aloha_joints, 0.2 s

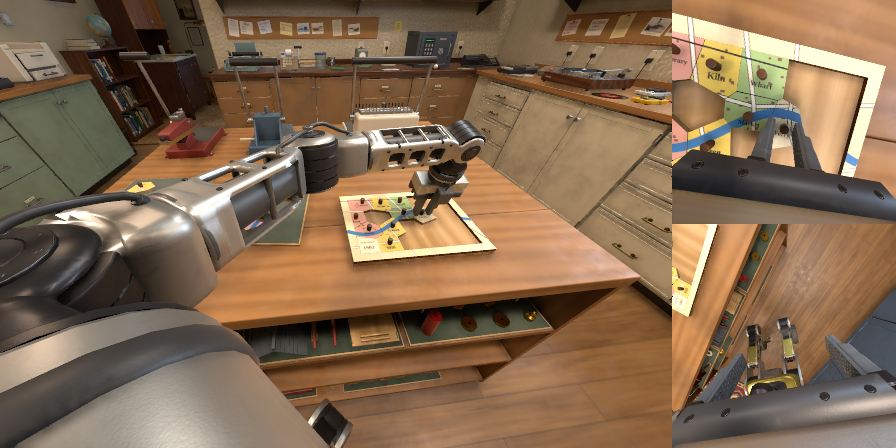R joints 152 40 -109 108 -40 99 -116, 305 -153 331, 0 0 -100, 0 -100 0, 110. L joints 84 16 -84 54 68 -87 -98, 619 164 35, 19 18 -97, 69 -72 0, 24. Torso joints 296. Base. Head 38 41. Camera 106 52 398, 59 47 -66, 62 -78 0
[1.463, 0.285, -1.472, 0.945, 1.190, -1.527, -1.715, 0.22, 2.646, 0.702, -1.897, 1.879, -0.696, 1.735, -2.029, 1.00, 0.296, 0.000, 0.000, 0.000, 0.669, 0.717]

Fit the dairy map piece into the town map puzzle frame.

[1.474, 0.287, -1.466, 0.949, 1.194, -1.540, -1.717, 0.22, 2.646, 0.702, -1.897, 1.879, -0.696, 1.735, -2.028, 1.00, 0.296, 0.000, 0.000, 0.000, 0.668, 0.717]
